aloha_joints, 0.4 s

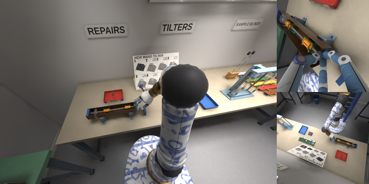R joints -18 11 -37 127 51 68 44, 396 75 926, 5 67 -74, -4 -74 -67, 0, tips 0 -8 146, 7 3 146, -6 4 147. Torso joints 434. Base. Head -11 46. Camera 19 135 1460, 68 -14 -72, -20 -98 0
[-0.321, 0.185, -0.647, 2.225, 0.894, 1.196, 0.772, 0.00, 0.000, -0.008, 0.146, 0.007, 0.003, 0.146, -0.006, 0.004, 0.147, 0.434, 0.000, 0.000, 0.000, -0.200, 0.798]

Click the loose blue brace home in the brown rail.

[-0.405, 0.026, -0.654, 2.209, 0.532, 1.047, 1.037, 0.19, 0.000, -0.024, 0.146, 0.021, 0.011, 0.146, -0.021, 0.013, 0.147, 0.434, 0.000, 0.000, 0.000, -0.200, 0.798]
